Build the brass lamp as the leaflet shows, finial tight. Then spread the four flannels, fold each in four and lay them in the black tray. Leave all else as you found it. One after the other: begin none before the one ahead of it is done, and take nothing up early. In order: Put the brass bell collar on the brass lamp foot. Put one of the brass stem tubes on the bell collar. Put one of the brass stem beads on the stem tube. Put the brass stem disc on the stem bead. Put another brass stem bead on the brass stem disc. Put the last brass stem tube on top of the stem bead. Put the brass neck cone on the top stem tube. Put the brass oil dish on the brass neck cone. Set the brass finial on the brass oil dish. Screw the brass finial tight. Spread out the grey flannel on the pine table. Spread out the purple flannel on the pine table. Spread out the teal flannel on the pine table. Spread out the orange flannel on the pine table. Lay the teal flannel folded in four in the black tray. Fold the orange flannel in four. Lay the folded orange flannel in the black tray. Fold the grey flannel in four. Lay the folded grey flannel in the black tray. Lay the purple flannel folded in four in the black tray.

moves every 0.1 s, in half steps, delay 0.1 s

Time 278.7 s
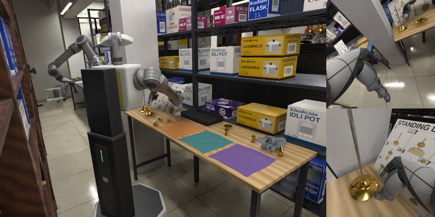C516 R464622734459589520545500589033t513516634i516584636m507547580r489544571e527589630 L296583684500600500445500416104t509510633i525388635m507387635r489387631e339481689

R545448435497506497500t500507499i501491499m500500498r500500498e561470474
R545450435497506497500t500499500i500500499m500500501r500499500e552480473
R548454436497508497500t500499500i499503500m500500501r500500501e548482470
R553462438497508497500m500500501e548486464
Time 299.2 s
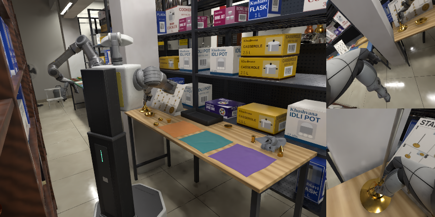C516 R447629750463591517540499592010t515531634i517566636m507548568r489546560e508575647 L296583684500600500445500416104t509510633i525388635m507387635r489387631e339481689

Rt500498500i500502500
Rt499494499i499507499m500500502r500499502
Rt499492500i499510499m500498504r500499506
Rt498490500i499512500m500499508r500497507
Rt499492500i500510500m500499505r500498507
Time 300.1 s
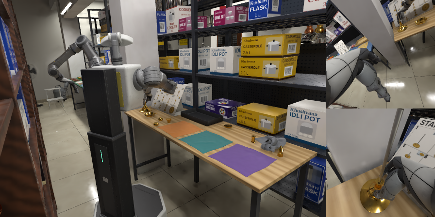C516 R447629750463591517540499592028t514520634i517581635m507547580r489543571e508575647 L296583684500600500445500416104t509510633i525388635m507387635r489387631e339481689

Rt500501500
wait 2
R512486491t500497500i500503500
R526472483t499494500i500507500
R541460473t499491500i500510500
R550456463t499491500i500509500e558494477
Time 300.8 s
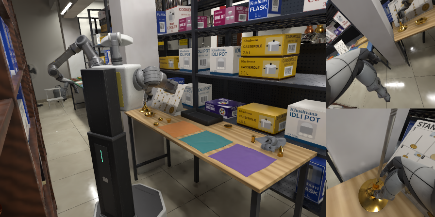C516 R450626748463591517540499592034t513516634i517586635m507547580r489543571e515573645 L296583684500600500445500416104t509510633i525388635m507387635r489387631e339481689

R550466448e565502468
R545480435e565506463
R542488427
R540492422499500503500t500499500
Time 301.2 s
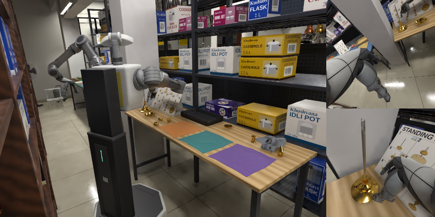C516 R461619736463591517540499592045t512509634i517593635m507547580r489543571e531574637 L296583684500600500445500416104t509510633i525388635m507387635r489387631e339481689

R539492420
R539494420
R537494421
R537498419e553510443
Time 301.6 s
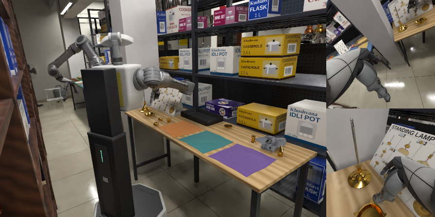C516 R470618719462591518540499592046t512508634i517593635m507547580r489543571e544575625 L296583684500600500445500416104t509510633i525388635m507387635r489387631e339481689

R532504418499498503500
R527510416
R524514415498500501500
R523518416
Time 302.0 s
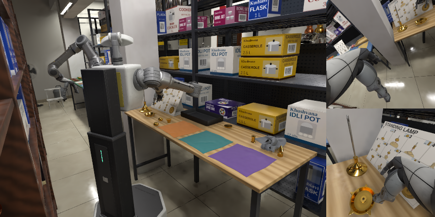C516 R476619702461591518540499592046t512508634i517593635m507547580r489543571e554577611 L296583684500600500445500416104t509510633i525388635m507387635r489387631e339482689

R521520417
R520520415
R522518414
R521520418
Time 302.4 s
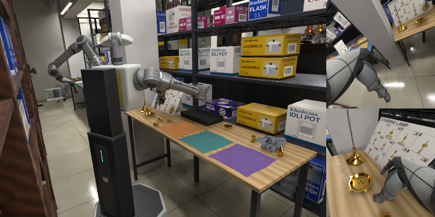C516 R481624683462591518540499592046t512508634i517593635m507547580r489543571e562579597 L296583684500600500445500416104t509510633i525388635m507387635r489387631e339482689

R520532425
R517542435
R511540453
R507534469
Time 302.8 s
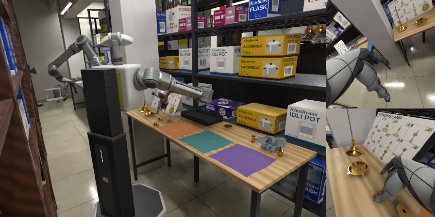C516 R485631669461591517540500592046t512508634i517593635m507547580r489543571e565582583 L296583684500600500445500416104t509510633i525388635m507387635r489387631e339482689

R502520484
hold
hold
hold
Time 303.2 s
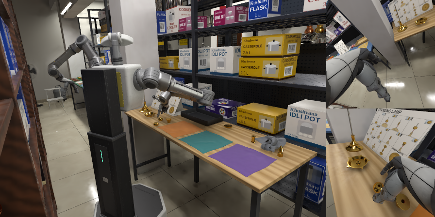C516 R485635666461591517540500592046t512508634i517593635m507547580r489543571e565584581 L296583684500600500445500416104t509510633i525388635m507387635r489387631e339482689

R501506497
R501514497
R501522497
R503526497
R503530497
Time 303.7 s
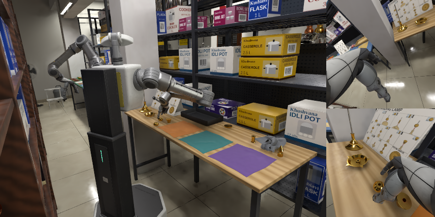C516 R486639666461591517540500592046t512508634i517593635m507547580r489543571e564586580 L296583684500600500445500416104t509510633i525388635m507387635r489387631e339482689

R501530497
R501522497
R501516497
hold
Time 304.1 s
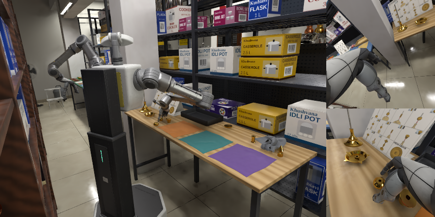C516 R486645666461591517540500592046t512508634i517593635m507547580r489543571e563589579 L296583684500600500445500416104t509510633i525388635m507387635r489387631e339482689

hold
R501498497
hold
Ri500498500
R501498497t501504500i500495500
hold
R501498497i500495500
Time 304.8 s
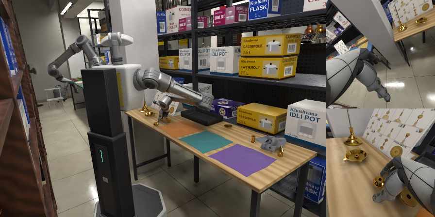C516 R486646666461591517540500592043t512510634i517590635m507547580r489543571e563589579 L296583684500600500445500416104t509510633i525388635m507387635r489387631e339482689

Rt501503500i500495500
Rt501503500i500495500
Ri500495500
Rt501503500i500495500
